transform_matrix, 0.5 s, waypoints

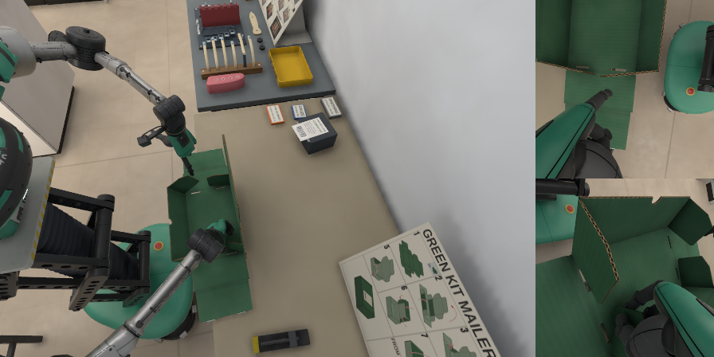R 462 -114 833, 45 -16 -88, -37 87 -34, 18, tips 26 58 113, 20 69 125, 1 112 123, -13 81 122, -28 76 109. L 325 223 902, -49 49 -72, -51 51 69, 96, tips 17 31 114, 29 -144 96, 5 -40 64, -10 -38 58, -21 -38 55. Base. Camera 515 -366 1645, 12 49 -86, 98 -20 2
right matrix: -0.817 -0.365 0.446 0.462 -0.474 0.866 -0.159 -0.114 -0.328 -0.341 -0.881 0.833; gripper: 0.018; thumb: 0.026 0.058 0.113; index: 0.020 0.069 0.125; middle: 0.001 0.112 0.123; ring: -0.013 0.081 0.122; little: -0.028 0.076 0.109
left matrix: -0.707 -0.511 -0.490 0.325 -0.708 0.507 0.492 0.223 -0.003 0.694 -0.720 0.902; gripper: 0.096; thumb: 0.017 0.031 0.114; index: 0.029 -0.144 0.096; middle: 0.005 -0.040 0.064; ring: -0.010 -0.038 0.058; little: -0.021 -0.038 0.055
base: 0.000 0.000 0.000

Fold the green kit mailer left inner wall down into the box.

right matrix: -0.822 -0.361 0.440 0.461 -0.483 0.851 -0.205 -0.117 -0.301 -0.382 -0.874 0.821; gripper: 0.003; thumb: 0.022 0.071 0.103; index: 0.021 0.057 0.122; middle: 0.004 0.111 0.125
left matrix: -0.592 -0.720 -0.362 0.320 -0.806 0.526 0.271 0.266 -0.005 0.453 -0.892 0.891; thumb: 0.017 0.032 0.114; index: 0.027 -0.144 0.096; ring: -0.010 -0.037 0.059; little: -0.020 -0.037 0.055
